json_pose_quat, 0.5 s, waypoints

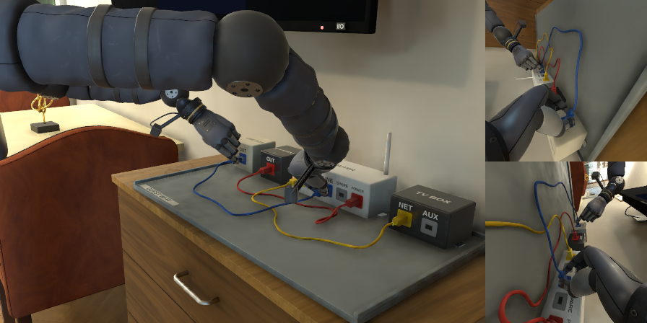R 679 -235 900, 68 8 -73, -3 100 8, 1, tips 15 37 124, 16 60 125, 7 45 63, -10 43 56, -22 42 51. L 678 65 900, 68 -3 -73, 17 98 12, 2, tips 17 -35 124, 16 -59 126, 7 -46 62, -10 -43 56, -22 -42 51. Base. Camera -27 -876 1247, 59 75 -29, 79 -61 0
{"right": {"position": [0.679, -0.235, 0.900], "rotation": [0.366, 0.003, 0.930, 0.043], "gripper": 0.001, "thumb": [0.015, 0.037, 0.124], "index": [0.016, 0.060, 0.125], "middle": [0.007, 0.045, 0.063], "ring": [-0.010, 0.043, 0.056], "little": [-0.022, 0.042, 0.051]}, "left": {"position": [0.678, 0.065, 0.900], "rotation": [0.367, 0.102, 0.924, 0.025], "gripper": 0.002, "thumb": [0.017, -0.035, 0.124], "index": [0.016, -0.059, 0.126], "middle": [0.007, -0.046, 0.062], "ring": [-0.010, -0.043, 0.056], "little": [-0.022, -0.042, 0.051]}, "base": [0.000, 0.000, 0.000]}

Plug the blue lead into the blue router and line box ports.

{"right": {"position": [0.679, -0.234, 0.898], "rotation": [0.364, 0.003, 0.930, 0.043], "thumb": [0.019, 0.068, 0.110], "index": [0.022, 0.029, 0.110], "ring": [-0.011, 0.043, 0.055], "little": [-0.021, 0.042, 0.051]}, "left": {"position": [0.684, 0.067, 0.900], "rotation": [0.371, 0.091, 0.924, 0.022], "gripper": 0.000, "thumb": [0.018, -0.066, 0.109], "index": [0.022, -0.027, 0.109], "middle": [0.007, -0.045, 0.063], "ring": [-0.010, -0.043, 0.055]}}
